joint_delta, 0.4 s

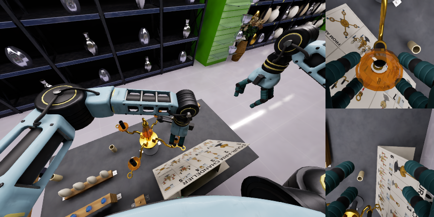R joints 70 86 -52 107 -86 107 1, 400 -432 400, 0 0 -100, -94 -34 0, 58, tips 18 -37 131, 19 37 131, -19 37 131, -19 -37 131. L joints 91 -5 -97 91 -90 84 72, 337 -117 267, 0 2 -100, 91 -41 -1, 43, tips 19 29 131, 19 -30 131, -19 -29 131, -19 28 131. Torso joints 818. Base. Head -10 50. Camera 130 -16 734, 63 -11 -77, -17 -98 0

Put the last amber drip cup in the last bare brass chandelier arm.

R500500500500500500500501t500500500i500500500m500501500r500499500 L466495460485468464496485t500492499i500514497m500513497r500489498 B500500500
